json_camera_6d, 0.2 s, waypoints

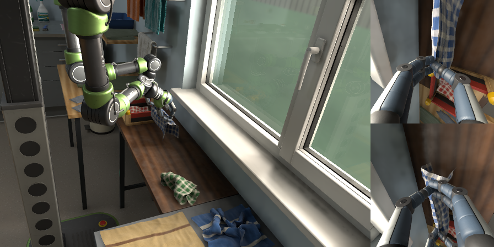R -78 -24 1430, 24 77 59, -88 43 -19, 0, tips 0 -3 145, 12 1 145, -12 6 146. L -147 -103 1556, 34 70 62, -84 52 -13, 0, tips 0 6 145, 12 -4 147, -12 -3 146. Base. Camera 822, 10 -87 -48
{"right": {"position": [-0.078, -0.024, 1.430], "rotation": [0.401, 0.475, -0.783, -0.883, 0.427, -0.194], "gripper": 0.000, "thumb": [0.000, -0.003, 0.145], "index": [0.012, 0.001, 0.145], "middle": [-0.012, 0.006, 0.146]}, "left": {"position": [-0.147, -0.103, 1.556], "rotation": [0.413, 0.481, -0.774, -0.844, 0.522, -0.126], "gripper": 0.000, "thumb": [0.000, 0.006, 0.145], "index": [0.012, -0.004, 0.147], "middle": [-0.012, -0.003, 0.146]}, "base": [0.000, 0.000, 0.000]}

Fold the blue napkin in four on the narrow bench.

{"right": {"position": [-0.084, -0.009, 1.437], "rotation": [0.393, 0.479, -0.785, -0.885, 0.427, -0.183], "gripper": 0.000, "thumb": [0.000, 0.026, 0.124], "index": [0.012, -0.019, 0.133], "middle": [-0.012, -0.020, 0.132]}, "left": {"position": [-0.151, -0.086, 1.561], "rotation": [0.412, 0.481, -0.774, -0.844, 0.522, -0.126], "gripper": 0.000, "thumb": [0.000, -0.025, 0.124], "index": [0.012, 0.022, 0.132], "middle": [-0.012, 0.020, 0.133]}, "base": [0.000, 0.000, 0.000]}
